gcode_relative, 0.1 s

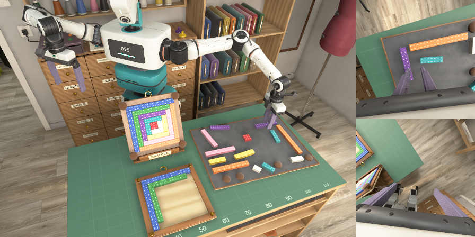R 424 -117 343, 0 0 -100, 0 -100 0, 128. L -10 735 55, 0 0 -100, 81 58 -1, 35. Base. Camera 1027 673 939, -67 -30 -68, -41 91 0

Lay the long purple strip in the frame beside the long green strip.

M100 (base) 0.0 0.0 0.6
